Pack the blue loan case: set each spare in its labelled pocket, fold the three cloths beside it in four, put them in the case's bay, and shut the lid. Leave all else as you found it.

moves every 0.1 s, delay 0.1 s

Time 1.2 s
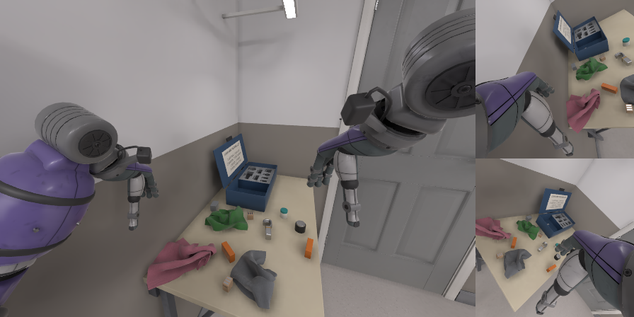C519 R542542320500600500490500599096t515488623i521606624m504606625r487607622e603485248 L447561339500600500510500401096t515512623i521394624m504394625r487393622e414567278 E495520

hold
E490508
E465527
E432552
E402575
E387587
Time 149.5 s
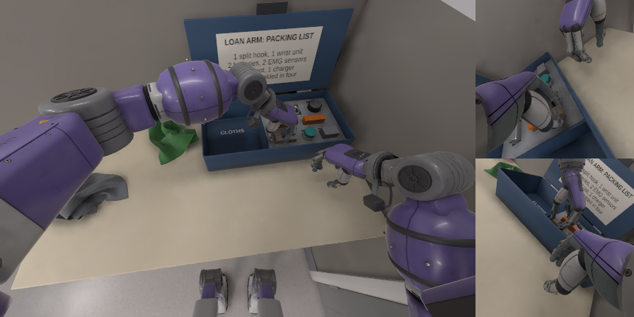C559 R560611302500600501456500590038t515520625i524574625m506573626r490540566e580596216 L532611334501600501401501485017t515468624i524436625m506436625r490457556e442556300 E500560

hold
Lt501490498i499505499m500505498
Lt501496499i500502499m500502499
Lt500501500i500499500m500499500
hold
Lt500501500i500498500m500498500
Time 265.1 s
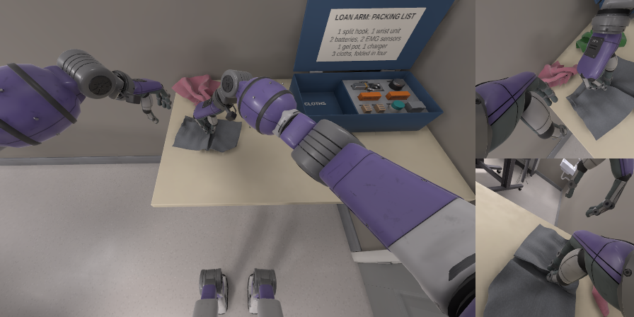C559 R474627354500600500401500517001t515536626i522550626m504553626r487547622e541569294 L440604352500600500466500406050t515486624i521421626m504420626r488420622e390551268 E500560

Rm501492497
Rt502525491
Ri498489495
hold
Rm500492496
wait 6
R501505499
hold
hold
hold
R502504499
hold
hold
hold
hold
hold
R501500500
R501499500
R501496500500500501500
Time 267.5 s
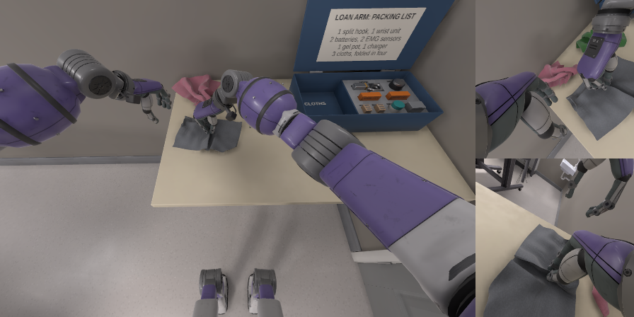C559 R474627353501600500401501517001t515536626i520550625m504553626r487547622e541569294 L440604352500600500466500406050t515486624i521421626m504420626r488420622e390551267 E500560

R501491499
R501488499500500501500
R500488500500500501500
R500488500
R500487500500500501500
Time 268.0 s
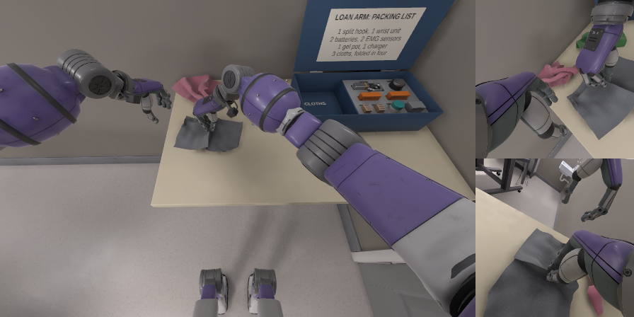C559 R475622353499600500401499517001t515536626i520550625m504553626r487547622e544569294 L440603352500600500466500406050t515486624i521421626m504420626r488420622e390550267 E500560

R501487500
R501487500500500501500
R500488500
R500489500500500501500
R500492500
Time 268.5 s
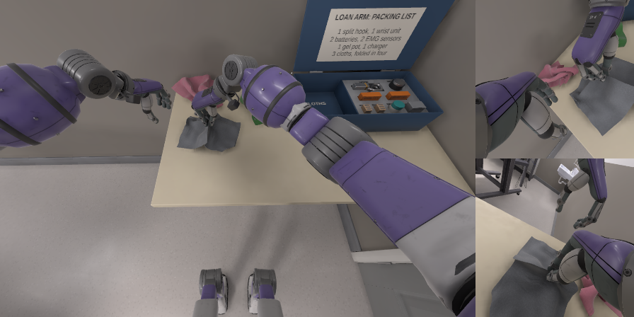C559 R475615353497600500401497517001t515536626i520550625m504553626r487547622e546568295 L440604352500600500467500406050t515486624i521421626m504420626r488420622e390550267 E500560

R500494500
hold
R501499500
hold
R500500500
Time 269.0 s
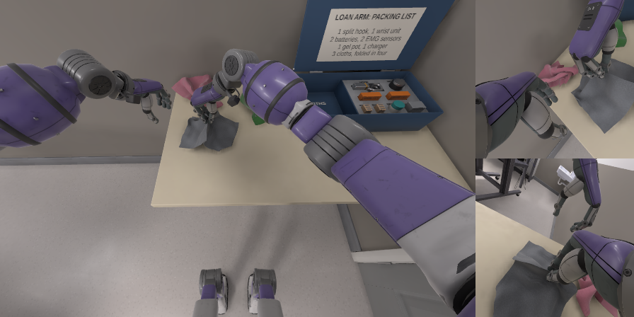C559 R475613353497600500401497517001t515536626i520550625m504553626r487547622e547567295 L440604352500600500466500406050t515486624i521421626m504420626r488420622e390551267 E500560

hold
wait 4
R499495500
R500490500500499501500
R501485500
R501483499500499501500
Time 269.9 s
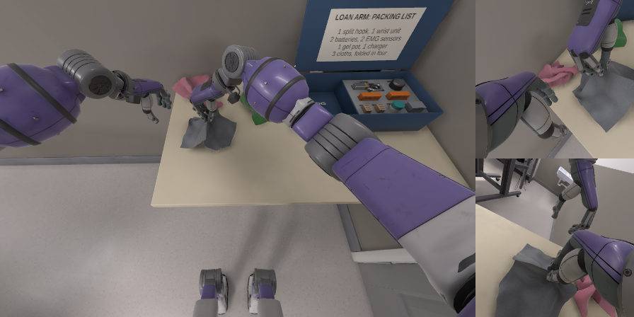C559 R475609353496600500401496516001t515536626i520550625m504553626r487547622e548566296 L440604352500600500466500406050t515486624i521421626m504420626r488420622e390551267 E500560

R501480499
R502479500500499500500
R503479500500498500500
R503479499500498501500
R504479498500498501500
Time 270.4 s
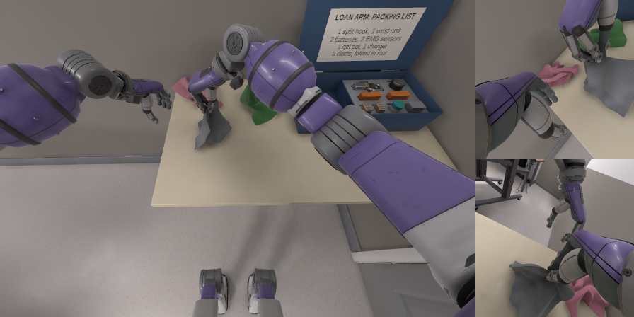C559 R476598353495600500401495514001t515536626i520550625m504553626r487547622e550563297 L440604352500600500466500406050t515486624i521421626m504420626r488420622e390551267 E500560

R506479498500498501500
R508481498500497501500
R509481497500497501500
R510483496500497501500
R511484496500497500500
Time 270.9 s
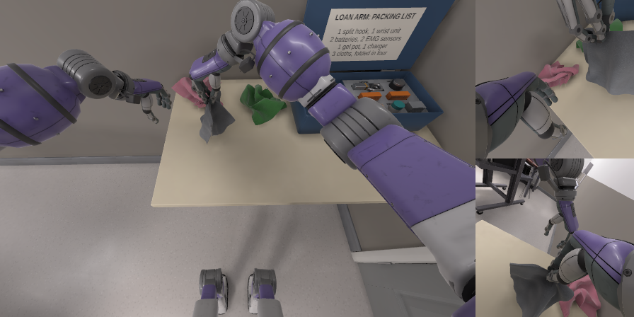C559 R480588351493600501401493509001t515536626i520550625m504553626r487547622e554561299 L440604352500600500466500406050t515486624i521421626m504420626r488420622e390551267 E500560

R509488497499498500500
R507492498499499500500
R504496499
R501498499500499500500e504497501
hold
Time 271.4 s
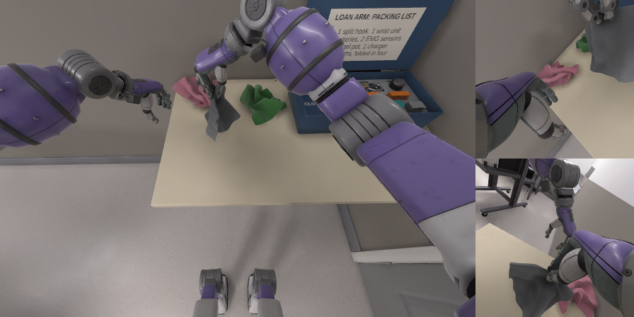C559 R483584350493600500400493506001t515536626i520550625m504553626r487547622e557559299 L440604352500600500466500406050t515486624i521421626m504420626r488420622e390551267 E500560

hold
hold
hold
hold
hold
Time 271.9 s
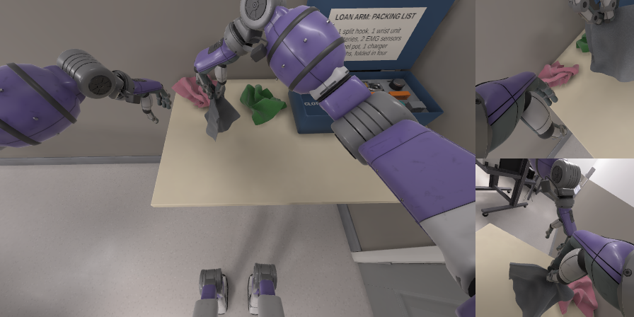C559 R483584350493600500400493506001t515536626i520550625m504553626r487547622e557559299 L440603352500600500466500406050t515486624i521421626m504420626r488420622e390550267 E500560

hold
hold
hold
B503499500
B512493500
B524486500
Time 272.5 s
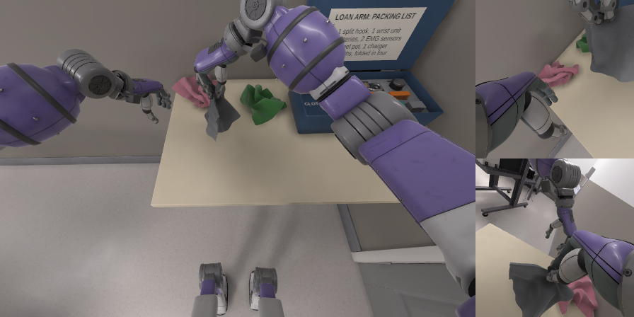C559 R483584350493600500400493506001t515536626i520550625m504553626r487547622e558559301 L441603353500600500466500406050t515486624i521421626m504420626r488420622e391551269 E500560

B531482500
R503502504 B528484499
B515491499
hold
R497497495501500500500
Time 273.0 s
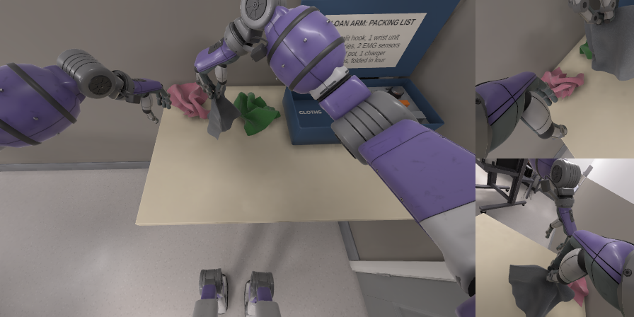C560 R483584350493600499400493506001t515536626i520550625m504553626r487547622e556559298 L440604352500600500467500406050t515486624i521421626m504420626r488420622e390550266 E500560

hold
hold
hold
hold
hold
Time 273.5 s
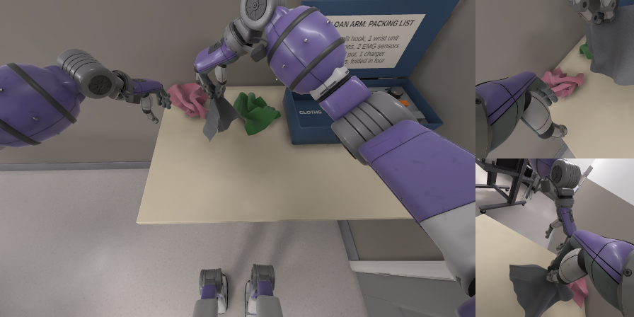C559 R483584350493600500400493506001t515536626i520550625m504553626r487547622e557559299 L440603352500600500467500406050t515486624i521421626m504420626r488420622e390550267 E500560

hold
hold
hold
hold
hold
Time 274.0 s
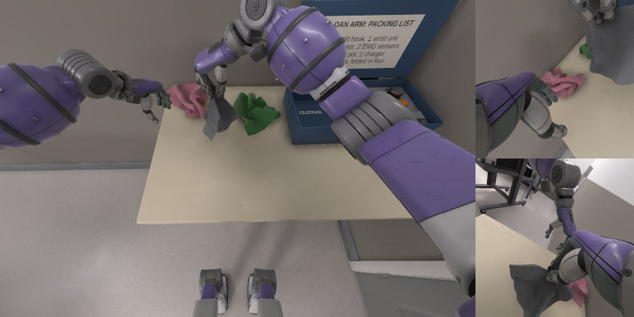C559 R483584350493600500400493506001t515536626i520550625m504553626r487547622e557559299 L440603352500600500466500406050t515486624i521421626m504420626r488420622e390550267 E500560

hold
hold
hold
hold
hold
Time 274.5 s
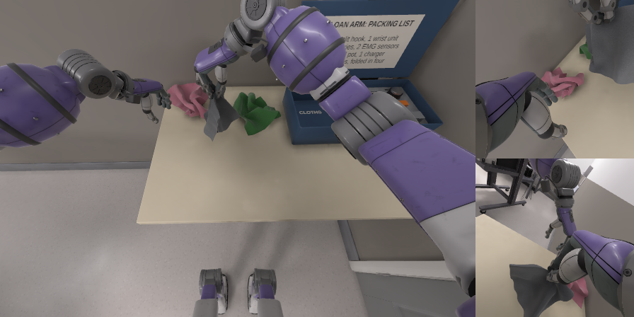C559 R483584350493600500400493506001t515536626i520550625m504553626r487547622e557559299 L440603352500600500466500406050t515486624i521421626m504420626r488420622e390550267 E500560

hold
hold
hold
hold
hold
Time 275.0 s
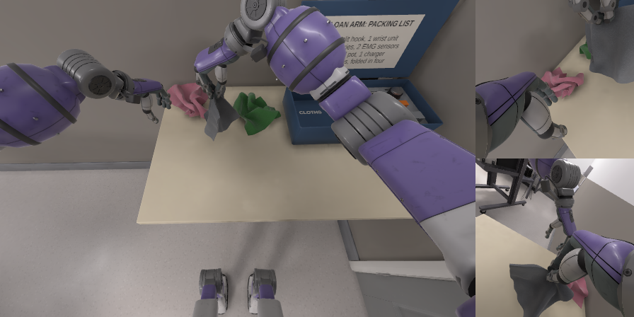C559 R483584350493600500400493506001t515536626i520550625m504553626r487547622e557559299 L440603352500600500466500406050t515486624i521421626m504420626r488420622e390550267 E500560

hold
hold
hold
hold
hold
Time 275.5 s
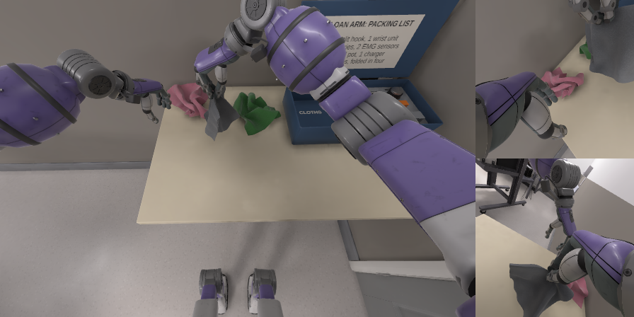C559 R483584350493600500400493506001t515536626i520550625m504553626r487547622e557559299 L440603352500600500466500406050t515486624i521421626m504420626r488420622e390550267 E500560

hold
hold
hold
hold
hold
